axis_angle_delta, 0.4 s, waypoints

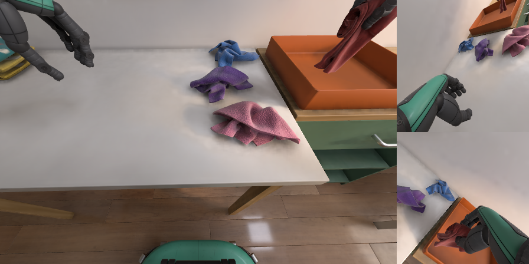R 588 -322 999, 1 0 -100, 99 12 1, 11, tips 15 30 124, 21 56 126, 4 56 126, -13 50 122, -27 52 109. L 499 234 951, 0 -1 -100, -84 54 0, 40, tips 15 -20 124, 21 -74 126, 4 -74 125, -13 -75 122, -28 -77 109. Base. Head 0 32. Camera 245 0 1088, 60 0 -80, 0 -100 0

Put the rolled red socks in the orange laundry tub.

right position: 7.5 -3.5 -3.4; rotation: 0.06 -0.95 -0.30 17.6; gripper: 0.7; thumb: 0.0 0.2 -0.1; index: 0.0 -0.2 -0.1; middle: 0.0 -0.1 -0.1; ring: 0.0 0.0 0.0; little: -0.1 0.1 0.0
left position: 0.0 0.0 0.0; gripper: 4.0; thumb: 0.0 0.0 0.0; index: 0.0 0.0 0.0; middle: 0.0 0.0 0.0; ring: 0.0 0.0 0.0; little: 0.0 0.0 0.0
base: 0.0 0.0 0.0
